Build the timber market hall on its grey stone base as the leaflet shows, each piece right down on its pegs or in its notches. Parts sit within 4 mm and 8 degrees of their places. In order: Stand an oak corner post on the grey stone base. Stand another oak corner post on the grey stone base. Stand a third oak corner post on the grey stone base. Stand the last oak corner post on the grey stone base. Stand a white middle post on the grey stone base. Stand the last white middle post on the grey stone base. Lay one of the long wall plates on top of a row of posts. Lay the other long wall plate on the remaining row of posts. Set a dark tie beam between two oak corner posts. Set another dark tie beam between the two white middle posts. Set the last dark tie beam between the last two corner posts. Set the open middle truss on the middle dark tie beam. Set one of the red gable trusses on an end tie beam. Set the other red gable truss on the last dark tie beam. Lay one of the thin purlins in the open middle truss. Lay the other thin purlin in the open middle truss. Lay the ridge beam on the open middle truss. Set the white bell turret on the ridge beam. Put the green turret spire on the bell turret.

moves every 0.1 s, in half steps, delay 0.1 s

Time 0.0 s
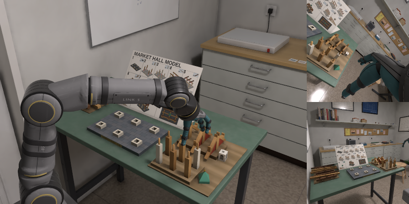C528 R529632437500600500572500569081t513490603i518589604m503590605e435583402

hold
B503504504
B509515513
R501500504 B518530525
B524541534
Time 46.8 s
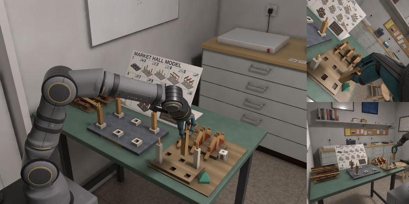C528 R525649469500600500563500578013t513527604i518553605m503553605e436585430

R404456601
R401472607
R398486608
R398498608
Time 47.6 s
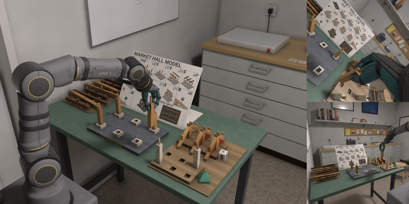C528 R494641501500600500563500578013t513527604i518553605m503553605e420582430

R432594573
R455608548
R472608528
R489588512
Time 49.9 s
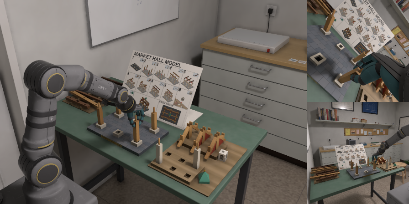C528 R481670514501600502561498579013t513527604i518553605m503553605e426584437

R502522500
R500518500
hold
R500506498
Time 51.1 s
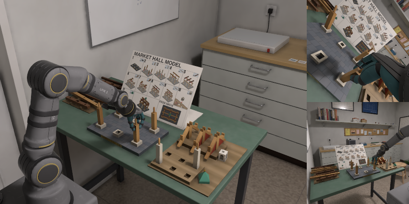C528 R481674514501600502561497579016t512525604i518553606m503553605e428584438

Rt500498500i500503500m500503500
Rt500495500i500504500m500504500
hold
hold
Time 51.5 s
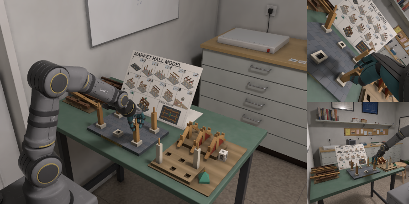C528 R481674515501600502561497579022t512523604i518557606m503557605e428584438

hold
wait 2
R502494500
R500484500
R500468500
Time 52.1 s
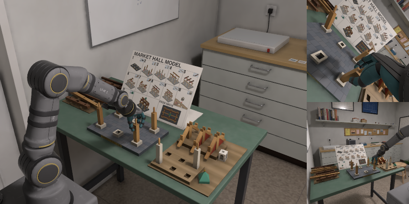C528 R481673515501600502561497579026t512520604i518559606m503559605e428584438

R500448498
R503434497
R505426495
R515434483m501500500
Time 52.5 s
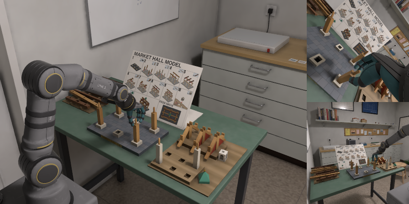C528 R481666514501600502561497579026t512520604i518559606m503559605e425583436

R530448462
R549466438500502502500
R564484417498502501500
R574496403
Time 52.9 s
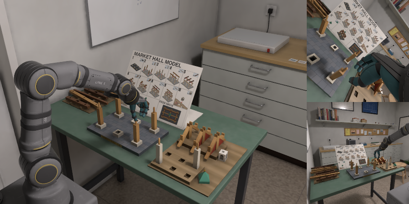C528 R486658508501600502561498579027t512520604i518559606m504559605e422582432

R580502397498504501500
R578504398498504501500
R571508409
R556514426
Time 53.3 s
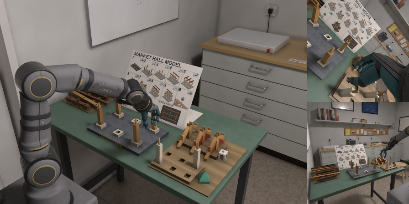C528 R497658493500600501563499578027t512520604i518559606m504559605e422582430

R540520448498502500500
R524520469
hold
R506506493
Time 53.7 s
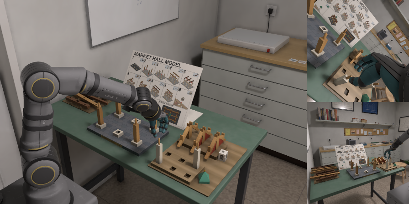C528 R503660485500600500563500578027t512520604i518559606m504559605e425583430

hold
hold
hold
R500514500
R500530502500498502500
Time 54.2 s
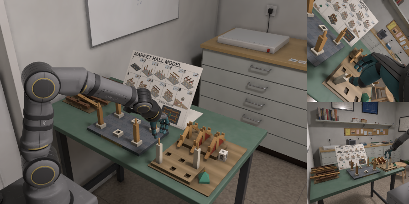C528 R504661484500600500563500577027t512520604i518559606m504559605e425583430

R500552502
R500566502
R502566500
R500560498
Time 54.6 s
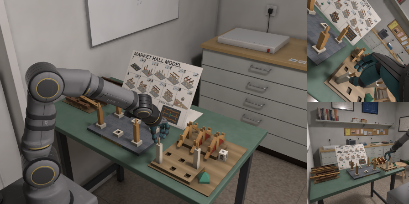C528 R504667484500600500563500578027t512520604i518559606m504559605e428583431

R502542499
R500528498
R500514500
hold
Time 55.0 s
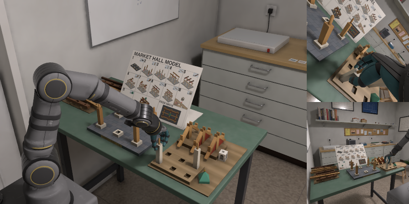C528 R504675484499600500563500578027t512520604i518559606m504559605e432584433

hold
hold
R502502500t500503500i500496500m500498500
Rt500505500i500494500m500496500
Ri500494500m500496500
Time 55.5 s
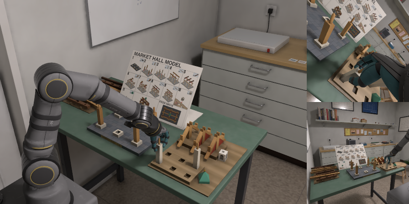C528 R504676484500600500563500578026t512520604i518558606m504558605e432585433

Rt500504500i500494500m500496500
Rt500504500i500494500m500496500
Rt500499500i500498499m500496500
Rm500495500
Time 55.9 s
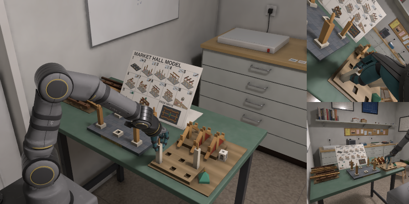C528 R504676484500600500563500578016t512524605i518552606m504554605e433585433

Rt501505499i499496499m499500500
R500488502t501511498i499493499
R500474502t501515496i499491498m500500499
R501452502t501513496m500497498
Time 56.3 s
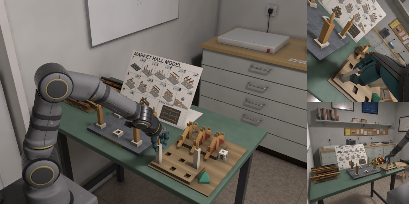C528 R504676484500600500563500578015t512524605i518551606m503552605e432585433

R500432500i500490497m501495498
R500406502
R494384507m500496499
R480372524
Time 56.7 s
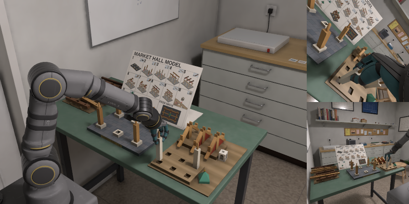C528 R504667484500600500562500578014t512525604i518550606m504552605e428583431

R462372542498500500500
R442386564
R428404581
R416426594
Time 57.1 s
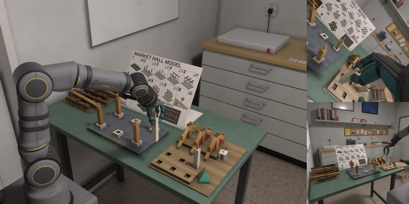C528 R500650488500600500562500578014t512525604i519550606m503552605e420582428

R408444602
R400462609
R399474613502502500500
R397492612
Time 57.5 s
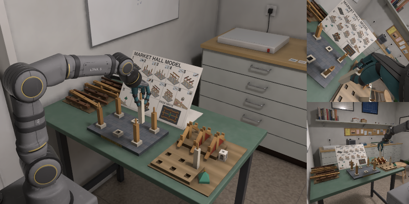C528 R485637505500600499562501578014t512525604i519550606m503552605e416582428

R400508611
R405532604
R414556594
R434588572
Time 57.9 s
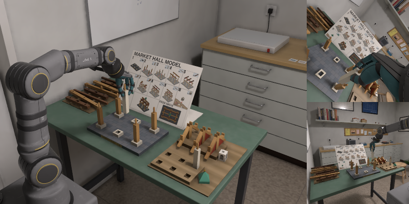C528 R469637522500600499563501577014t512525604i519550606m503552605e418582432

R454612550
R474622528
R486618513
R495594503
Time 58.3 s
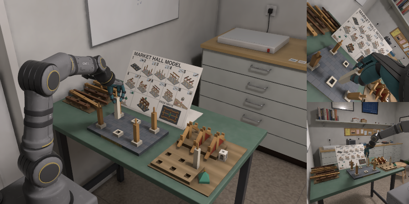C528 R460653532500600499563500577014t512525604i519550606m503552605e423584438

R498568500
R500540498
R502522499
R502510500
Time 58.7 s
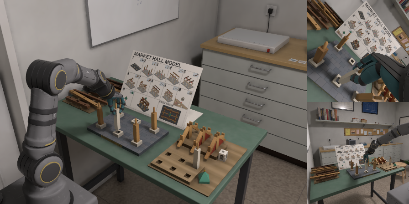C528 R460665532500600500563500578014t512525604i519550606m503552605e426585442

hold
hold
Rt503512497
hold
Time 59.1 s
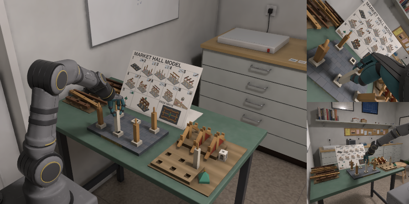C528 R460667532500600500563500578014t512525604i519550606m503552605e426585443

hold
hold
hold
R503500497
hold
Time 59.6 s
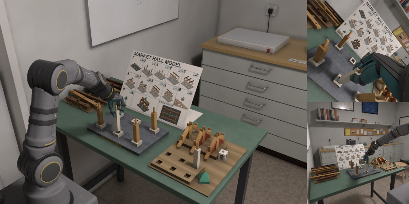C528 R460667532500600500563500578014t513525604i519550606m503552605e426585443

hold
hold
hold
R502500500502504500500
R502504500504506501500
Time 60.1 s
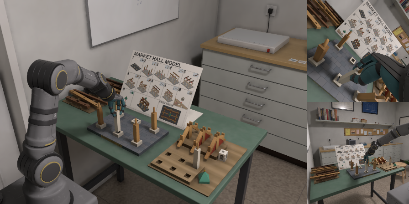C528 R460667532500600500563500578014t513525604i519550606m503552605e426585442

R502506499506510501500
R502508499506510500500
R502508499506508500500
R500508500
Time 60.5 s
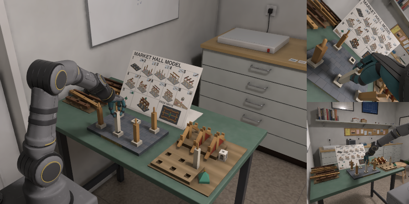C528 R460668532500600503567498574014t513525604i519550606m503552605e426585442

R502508500
R500512500
R500518500
R500524498t501512497m501496498
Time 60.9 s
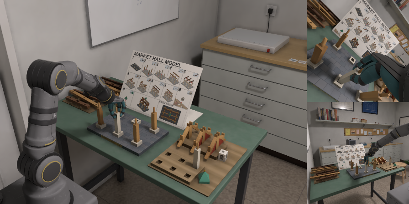C528 R460670532500600504568497573014t513525604i519550606m503552605e425585443

R502522499
R502518499
R502510500
hold
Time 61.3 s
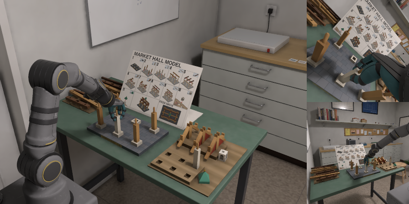C528 R460673532500600504568497573014t512525605i519550606m504552605e426586444

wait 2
Rt501509498i499493498m500497499
Rt500503499i499498499m500499499
Rt500499500i500501500m500501500
Rt500499500i500501500m500501500
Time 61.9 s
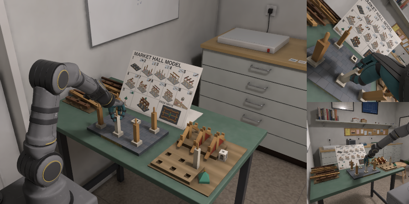C528 R460673532500600504568497574014t512524605i518550606m504552605e426586445

Rt500498500i500502500m500502500
Rt500498500i500502500m500503500
Rt500495500i500507500m500506500
Ri500508499
Rt501498500i500506499
